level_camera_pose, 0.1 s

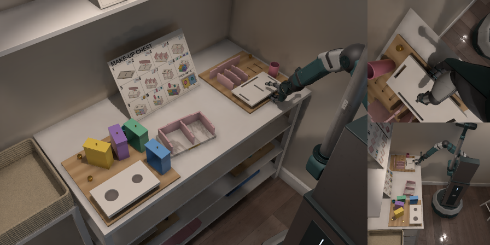R 418 1143 1304, -55 34 77, 37 92 -14, 47, tips 15 16 124, 21 82 125, 4 74 125. Base. Camera 1980, 0 73 69, 100 0 0
R604786576445534577537592486047t500500500i500500500m500500500 B500500500

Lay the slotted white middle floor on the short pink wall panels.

R602785579445534577538592486048
